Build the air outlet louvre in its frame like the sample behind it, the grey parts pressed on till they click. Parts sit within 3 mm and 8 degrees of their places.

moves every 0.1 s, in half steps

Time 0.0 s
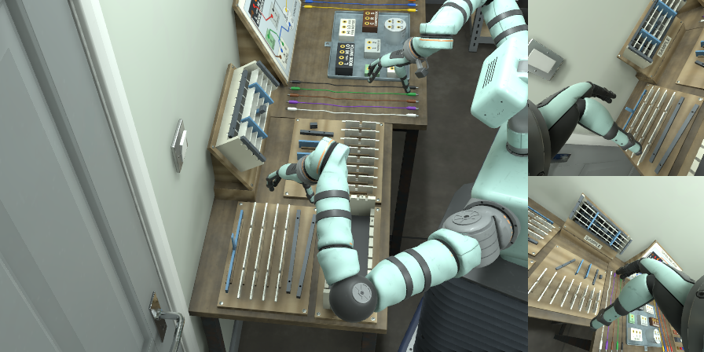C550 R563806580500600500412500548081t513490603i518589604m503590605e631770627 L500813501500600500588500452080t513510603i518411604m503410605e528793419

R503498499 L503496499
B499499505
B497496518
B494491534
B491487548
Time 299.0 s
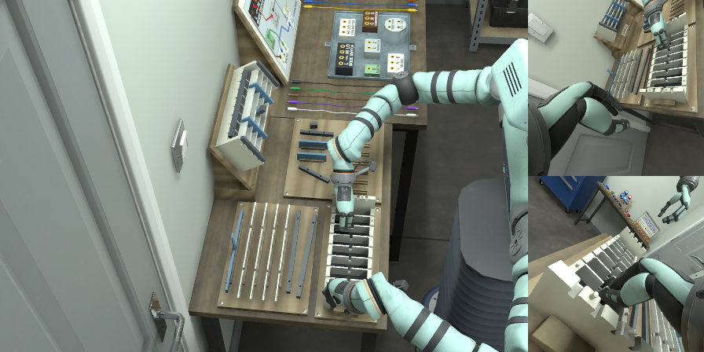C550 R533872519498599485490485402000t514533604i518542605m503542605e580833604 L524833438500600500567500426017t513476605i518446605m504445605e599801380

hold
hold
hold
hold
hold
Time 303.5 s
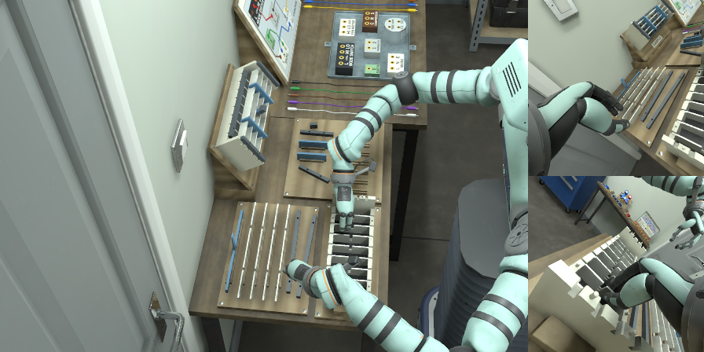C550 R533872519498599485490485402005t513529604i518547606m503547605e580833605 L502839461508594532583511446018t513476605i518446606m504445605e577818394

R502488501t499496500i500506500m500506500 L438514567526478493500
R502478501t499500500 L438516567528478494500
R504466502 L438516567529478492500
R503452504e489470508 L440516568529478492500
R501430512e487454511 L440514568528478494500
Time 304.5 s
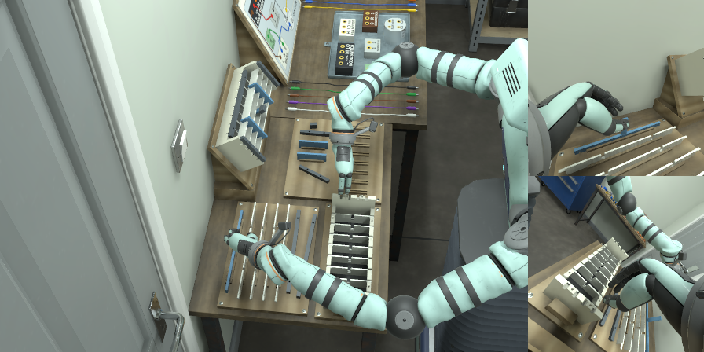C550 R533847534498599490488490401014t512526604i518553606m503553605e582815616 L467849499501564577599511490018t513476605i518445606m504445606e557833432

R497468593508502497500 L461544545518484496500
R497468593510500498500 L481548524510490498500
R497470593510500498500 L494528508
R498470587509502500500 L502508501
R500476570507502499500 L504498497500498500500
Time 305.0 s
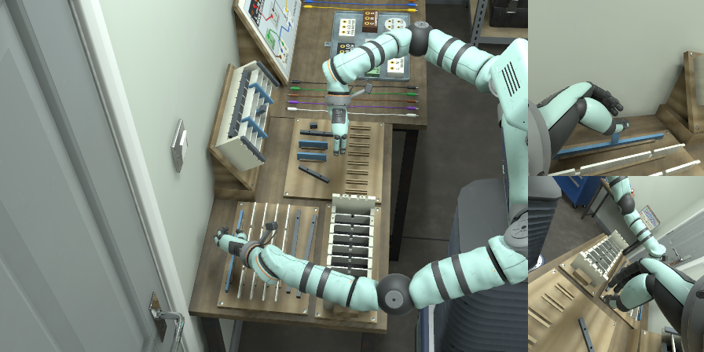C550 R532839560499600497487497401014t512526604i518553606m503553605e591807626 L461858507496557582600509498018t513476605i518445606m504445606e555835444

R500484547505500498500
R499492524
hold
hold
hold
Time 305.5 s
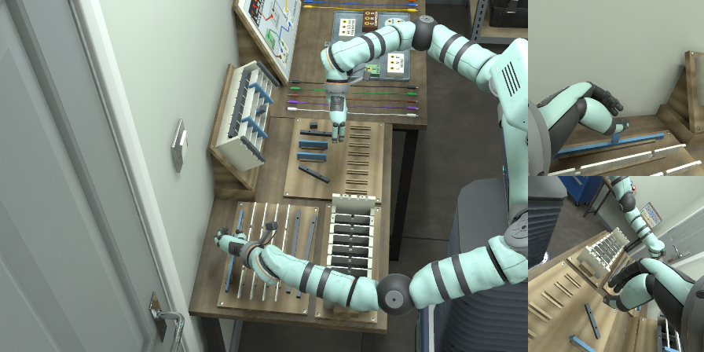C550 R531837567500600500487500401014t512526604i518553606m503553605e593805628 L460858506496557582600509499018t513476605i518445606m504445606e555835444

R503496499
R503496499
L505494498
L506494497
hold
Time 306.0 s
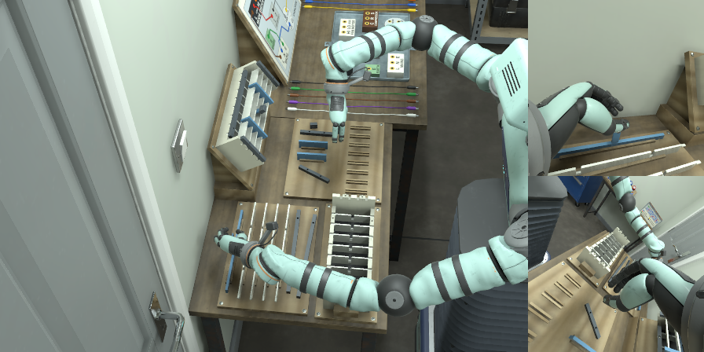C550 R532837567500600500487500401014t512526604i518553606m503553605e593805628 L461858506496557582600509499018t513476605i518445606m504445606e555835444

hold
hold
hold
hold
hold
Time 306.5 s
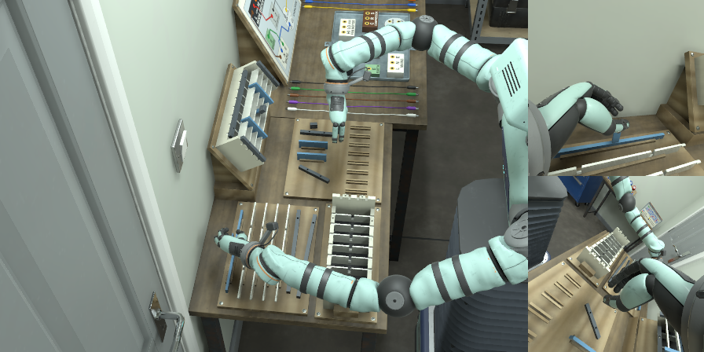C550 R532837567500600500487500401014t512526604i518553606m503553605e593805628 L461858506496557582600509499018t513476605i518445606m504445606e555835444

hold
hold
hold
hold
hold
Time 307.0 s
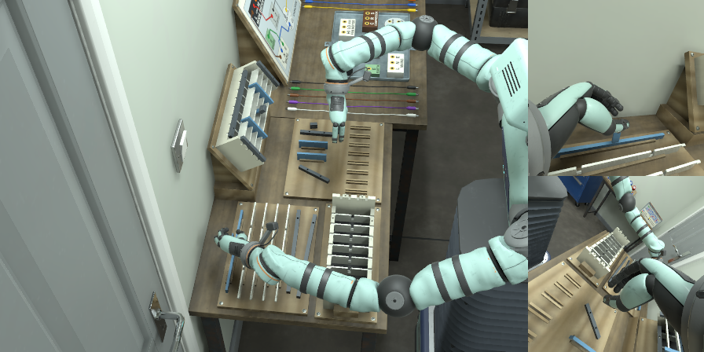C550 R532837567500600500487500401014t512526604i518553606m503553605e593805628 L461858506496557582600509499018t513476605i518445606m504445606e555835444

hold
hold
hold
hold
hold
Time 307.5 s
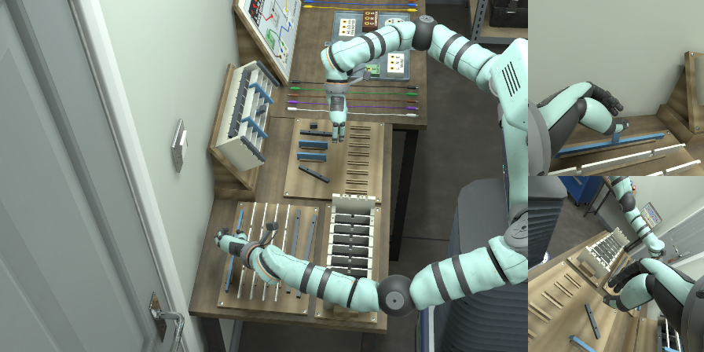C550 R532837567500600500487500401014t512526604i518553606m503553605e593805628 L461858506496557582600509499018t513476605i518445606m504445606e555835444

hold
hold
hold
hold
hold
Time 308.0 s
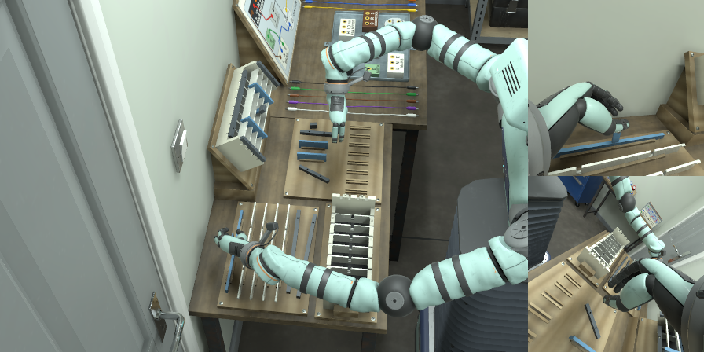C550 R532837567500600500487500401014t512526604i518553606m503553605e593805628 L461858506496557582600509499018t513476605i518445606m504445606e555835444

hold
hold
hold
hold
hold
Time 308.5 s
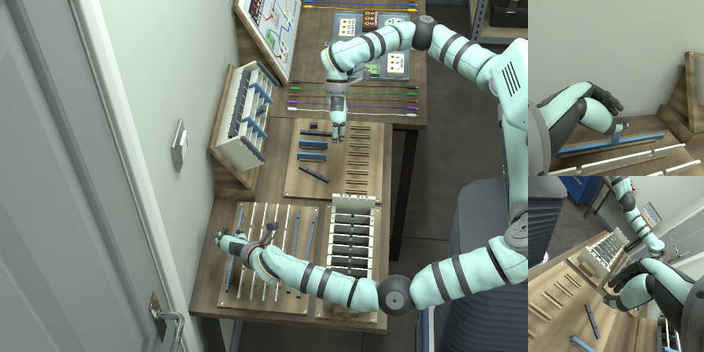C550 R532837567500600500487500401014t512526604i518553606m503553605e593805628 L461858506496557582600509499018t513476605i518445606m504445606e555835444

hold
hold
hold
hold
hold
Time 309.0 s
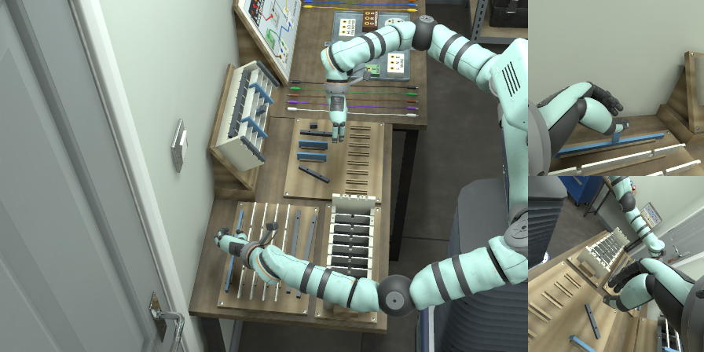C550 R532837567500600500487500401014t512526604i518553606m503553605e593805628 L461858506496557582600509499018t513476605i518445606m504445606e555835444

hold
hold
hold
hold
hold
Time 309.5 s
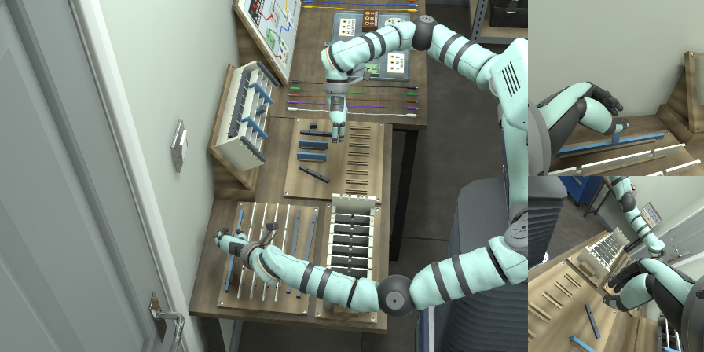C550 R532837567500600500487500401014t512526604i518553606m503553605e593805628 L461858506496557582600509499018t513476605i518445606m504445605e555835444

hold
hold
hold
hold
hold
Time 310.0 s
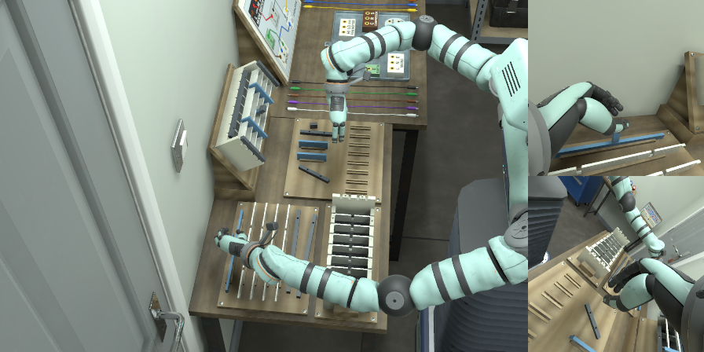C550 R532837567500600500487500401014t512526604i518553606m503553605e593805628 L461858506496557582600509499018t513476605i518445606m504445606e555835444

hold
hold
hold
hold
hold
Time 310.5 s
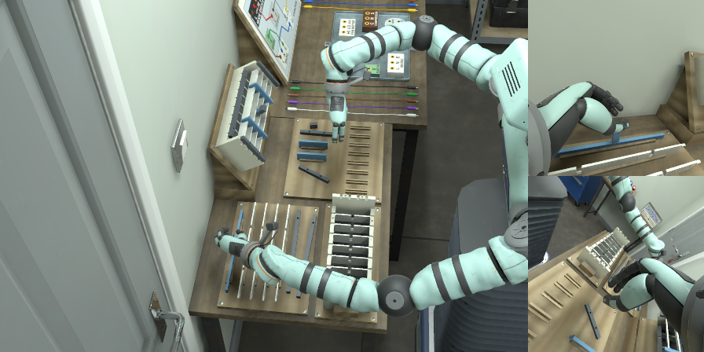C550 R532837567500600500487500401014t512526604i518553606m503553605e593805628 L461858506496557582600509499018t513476605i518445606m504445606e555835444

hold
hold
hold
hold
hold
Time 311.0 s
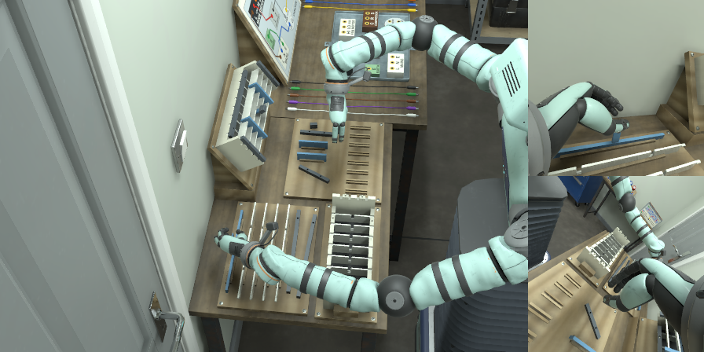C550 R532837567500600500487500401014t512526604i518553606m503553605e593805628 L461858506496557582600509499018t513476605i518445606m504445606e555835444

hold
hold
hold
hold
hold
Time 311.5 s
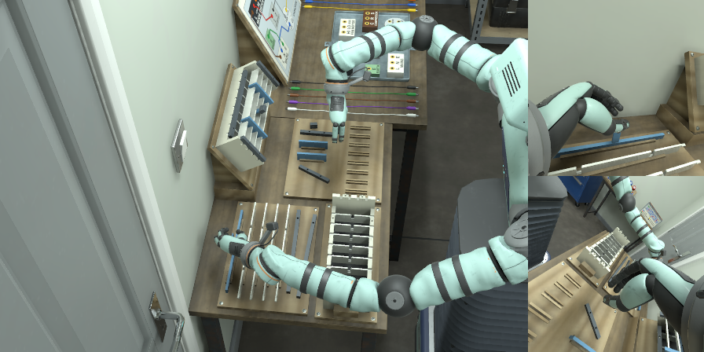C550 R532837567500600500487500401014t512526604i518553606m503553605e593805628 L461858506496557582600509499018t513476605i518445606m504445606e555835444

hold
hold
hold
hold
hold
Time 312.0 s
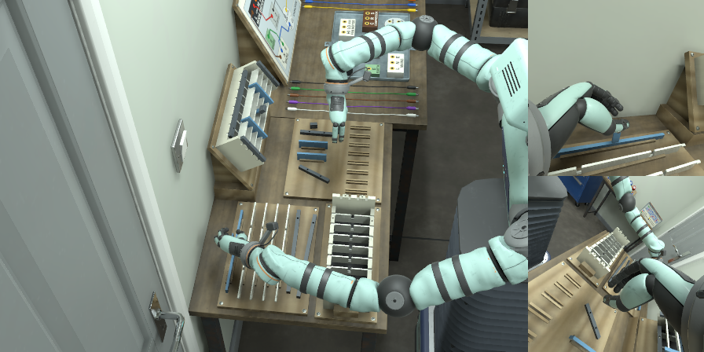C550 R532837567500600500487500401014t512526604i518553606m503553605e593805628 L461858506496557582600509499018t513476605i518445606m504445606e555835444

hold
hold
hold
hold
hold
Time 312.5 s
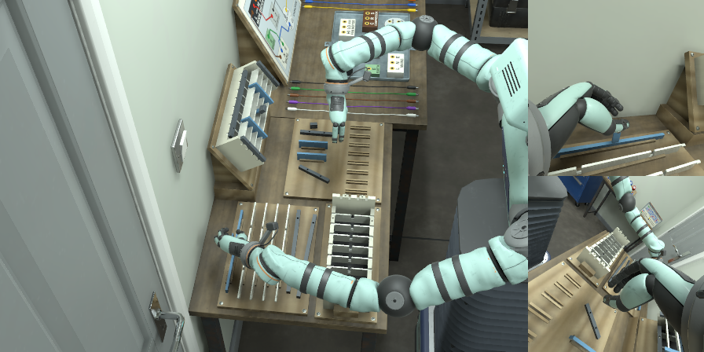C550 R532837567500600500487500401014t512526604i518553606m503553605e593805628 L461858506496557582600509499018t513476605i518445606m504445606e555835444

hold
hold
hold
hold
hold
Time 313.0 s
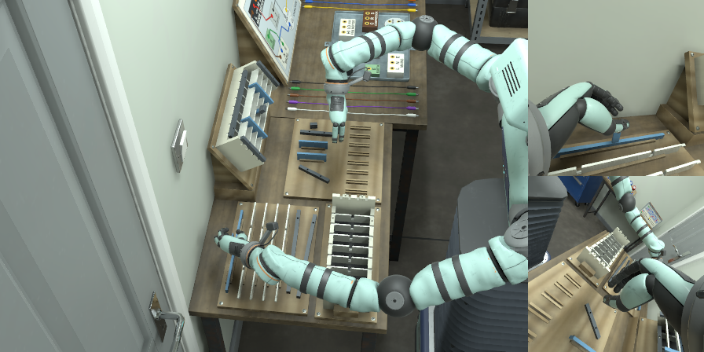C550 R532837567500600500487500401014t512526604i518553606m503553605e593805628 L461858506496557582600509499018t513476605i518445606m504445606e555835444

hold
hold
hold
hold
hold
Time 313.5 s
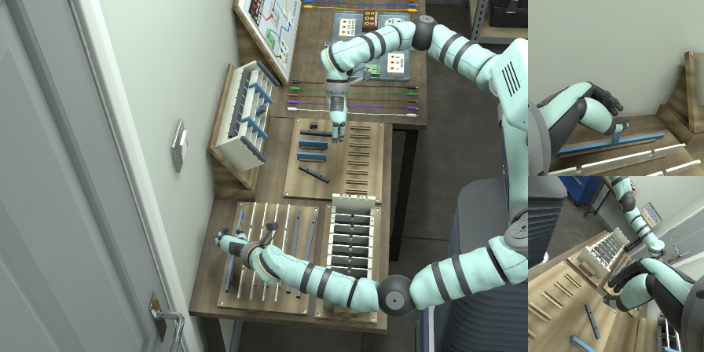C550 R532837567500600500487500401014t512526604i518553606m503553605e593805628 L461858506496557582600509499018t513476605i518445606m504445606e555835444

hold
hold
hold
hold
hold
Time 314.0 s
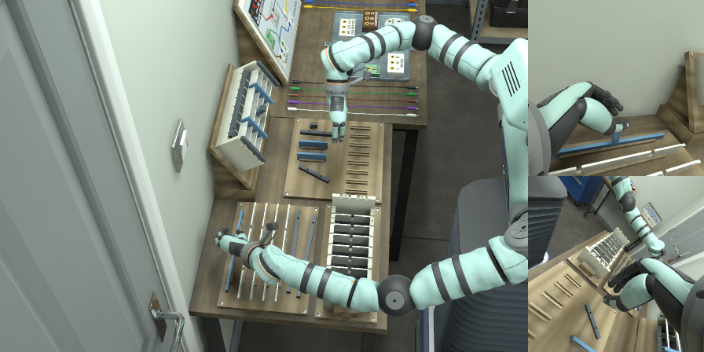C550 R532837567500600500487500401014t512526604i518553606m503553605e593805628 L461858506496557582600509499018t513476605i518445606m504445606e555835444

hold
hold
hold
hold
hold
